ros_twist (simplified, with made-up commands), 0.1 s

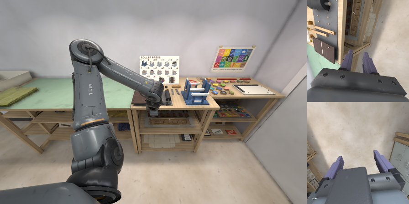R 420 -330 260, 0 0 -100, 0 -100 0, 94. L 240 633 105, 6 51 -86, -10 -85 -51, 32. Base. Head 83 36. Camera 171 87 603, 10 80 -59, 99 -12 0

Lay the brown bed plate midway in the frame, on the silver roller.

right_twist: {linear: {x: 0.000, y: 0.000, z: 0.000}, angular: {x: 0.00, y: 0.00, z: 0.00}}
right_gripper: {position: 0.094}
left_twist: {linear: {x: -0.087, y: 0.098, z: -0.041}, angular: {x: 0.72, y: -0.10, z: 0.00}}
left_gripper: {position: 0.032}
cmd_vel: {linear: {x: 0.000, y: 0.000}, angular: {z: 0.00}}
head: {pan: 0.00, tilt: 0.00}
